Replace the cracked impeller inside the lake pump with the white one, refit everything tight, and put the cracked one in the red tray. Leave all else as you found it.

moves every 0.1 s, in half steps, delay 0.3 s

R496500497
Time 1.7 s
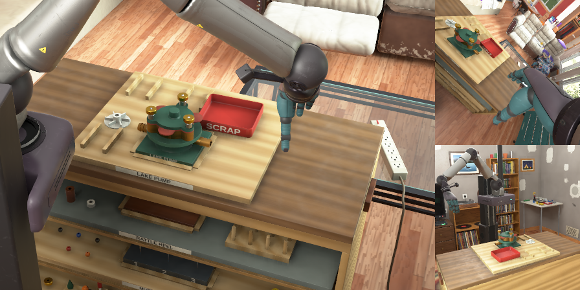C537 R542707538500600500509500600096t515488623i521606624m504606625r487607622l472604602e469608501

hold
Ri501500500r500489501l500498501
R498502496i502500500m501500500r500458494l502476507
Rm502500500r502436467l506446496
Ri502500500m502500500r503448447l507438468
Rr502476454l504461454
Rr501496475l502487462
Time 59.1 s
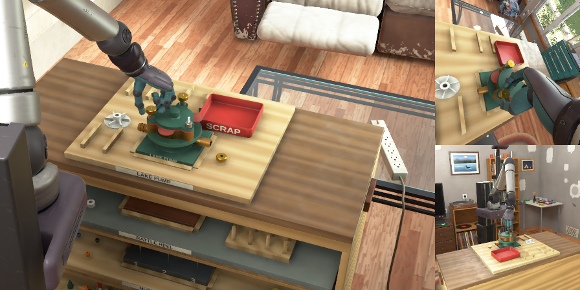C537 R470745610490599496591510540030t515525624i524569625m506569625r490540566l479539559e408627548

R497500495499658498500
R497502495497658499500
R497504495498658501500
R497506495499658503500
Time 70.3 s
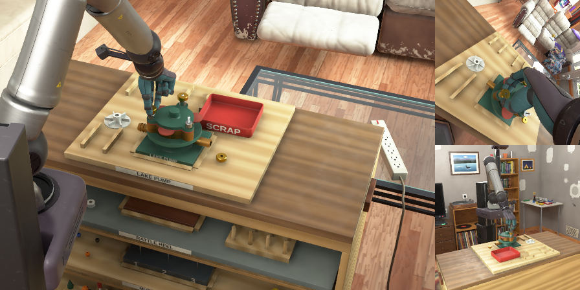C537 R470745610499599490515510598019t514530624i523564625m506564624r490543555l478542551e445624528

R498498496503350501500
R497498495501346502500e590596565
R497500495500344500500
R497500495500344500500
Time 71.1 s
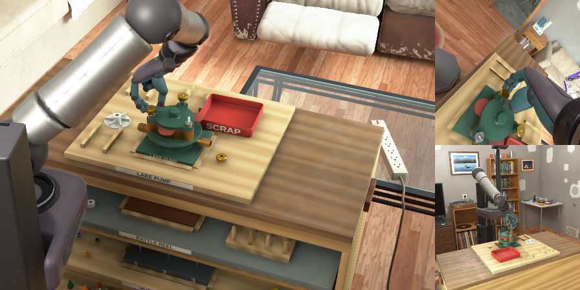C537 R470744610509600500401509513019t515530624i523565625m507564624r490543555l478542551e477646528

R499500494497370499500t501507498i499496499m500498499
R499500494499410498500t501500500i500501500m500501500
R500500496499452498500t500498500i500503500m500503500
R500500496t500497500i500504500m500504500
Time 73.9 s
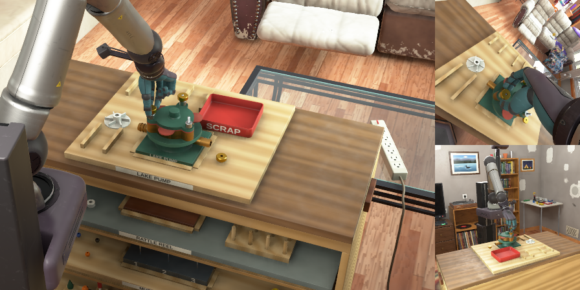C537 R470745610497599490526510596030t514525624i523570625m507569625r490540566l479539559e445624528

R502500495502570499500e384524586
R502500495500572500500e390532584
R503500496499584498500e382546590
R503498496499598498500
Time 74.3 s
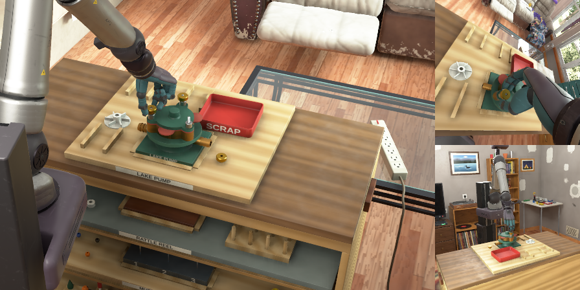C537 R470745610494600492561510578030t514525624i523570625m507569625r490540566l479539559e428623537

R501498497498614496500
R501498497498632496500e387592605
R500498496498646496500
R500500496499654498500
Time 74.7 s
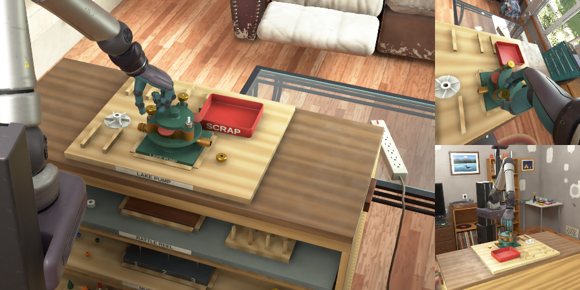C537 R470745610490599496591511541030t514525624i523570625m507569625r490540566l479539559e409626547

R497500495499656498500
R497502495500658500500
R496504493498658501500
R496506493499658503500
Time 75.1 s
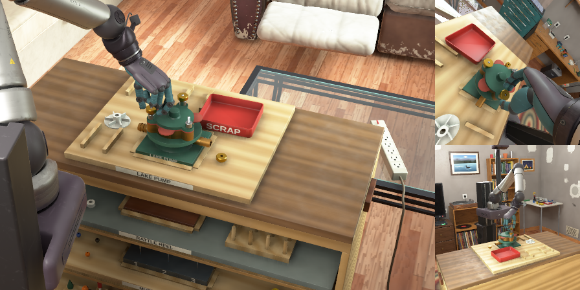C537 R470744610492600504592509463030t514525624i523570625m507569625r490540566l479539559e393639560

R497506495499658503500t501505500i500496500m500495500
R497504495500658504500
R498502496500638504500i500496500m500494500
R498502496498594505500t500499500i500496500m500499500
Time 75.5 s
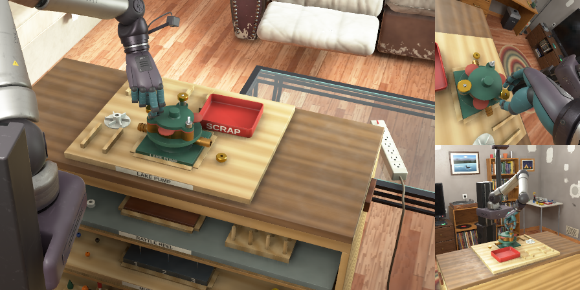C537 R470744610499600510530510405030t514525624i523570625m507569626r490540566l479539559e395652573

R500504496500530504500t500504499i500499500m500496499
R500504496499454503500t501511497i500497499m499493497r500500498l500500498
R501502497501396502500t502518495i499494498m499491496r500500497
R501502497501362502500l501500497
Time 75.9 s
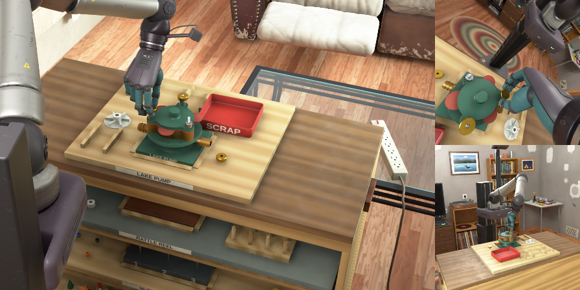C537 R470744610505600508461509408023t515527624i524565625m507566626r490540566l479539559e406659580

R501500497500348500500t500516495i499494498m500492497r500500497
R503500496500344500500t498515495r500500497l501501498
R503500496500342500500l500500498
R504500498500344500500r500500497l500500498
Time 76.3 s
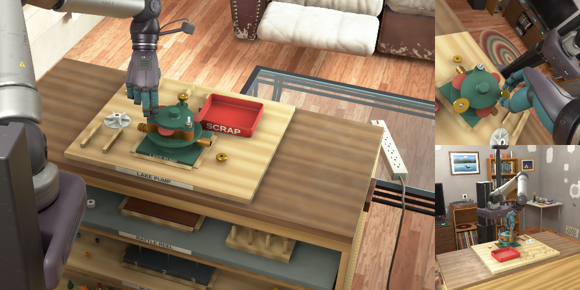C537 R470744610499600510513510401019t517530624i523564625m506564625r491540563l479539557e401656578

R502500499499344498500
R502500499501344497500t497516495r500500497l500501498
R501500497501348497500
R501500497502358499500
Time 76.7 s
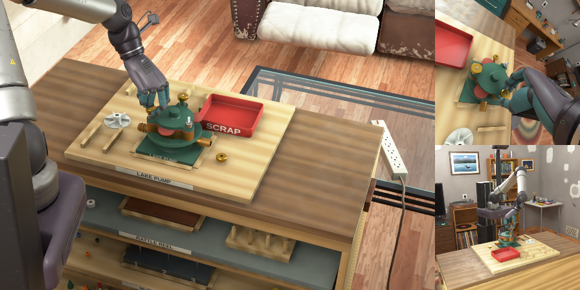C537 R470744610491599505584510447019t517530624i523563624m506564625r491540560l479540555e392645566

R499500498502370499500r499501499l500501498
R499500498502388499500
R501500497502406499500
R501500497502420499500r500501499e613486471
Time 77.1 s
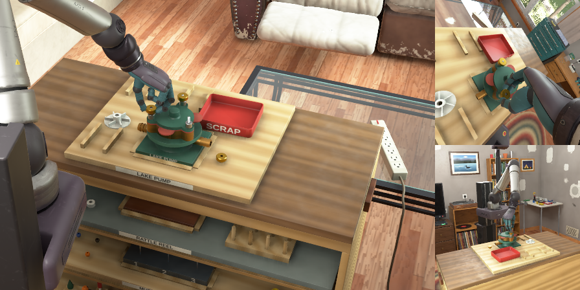C537 R470744610490599497596510526019t516530624i523563624m506564625r491540558l479541553e399632553

R501500497502428499500
R501500497503430501500e615502472
R503500496503430501500r500502499
R503500496501430502500e619516470
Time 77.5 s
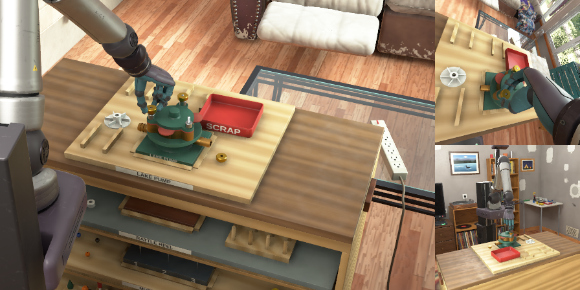C537 R470744610494600492569510572019t515530624i523563624m506564625r490541557l478542551e418624542

R503498496501430502500e612524474
R501500497501428502500
R501500497504414503500e618542477
R501500497504396503500
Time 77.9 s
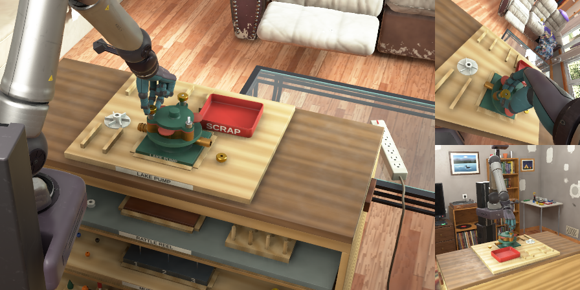C537 R470744610497599490536510593019t515530624i523563624m506565625r490543556l478542551e436623532

R501498497502376504500
R501498497501360502500
R501498497501350502500
R500498496503346501500
